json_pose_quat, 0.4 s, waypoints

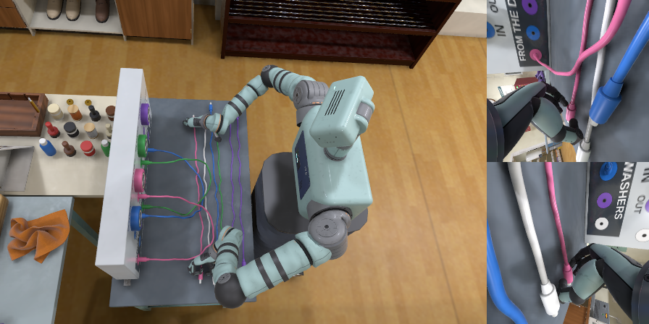R 429 -393 2, 4 -65 -76, 100 6 0, 14, tips 14 21 91, 14 59 92, 5 36 63. L 391 276 8, 1 66 -75, -100 2 0, 17, tips 14 -18 90, 14 -58 92, 5 -37 62. Base. Camera 414 456 1382, -13 -42 -90, -99 4 12
{"right": {"position": [0.429, -0.393, 0.002], "rotation": [0.253, 0.641, 0.684, -0.240], "gripper": 0.014, "thumb": [0.014, 0.021, 0.091], "index": [0.014, 0.059, 0.092], "middle": [0.005, 0.036, 0.063]}, "left": {"position": [0.391, 0.276, 0.008], "rotation": [0.252, -0.657, 0.667, 0.245], "gripper": 0.017, "thumb": [0.014, -0.018, 0.090], "index": [0.014, -0.058, 0.092], "middle": [0.005, -0.037, 0.062]}, "base": [0.000, 0.000, 0.000]}

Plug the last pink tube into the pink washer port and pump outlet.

{"right": {"position": [0.429, -0.394, 0.001], "thumb": [0.016, 0.021, 0.090], "index": [0.014, 0.058, 0.091], "middle": [0.005, 0.036, 0.062]}, "left": {"position": [0.391, 0.277, 0.006], "rotation": [0.255, -0.645, 0.678, 0.244], "gripper": 0.013, "thumb": [0.014, -0.020, 0.090], "index": [0.015, -0.056, 0.091]}}
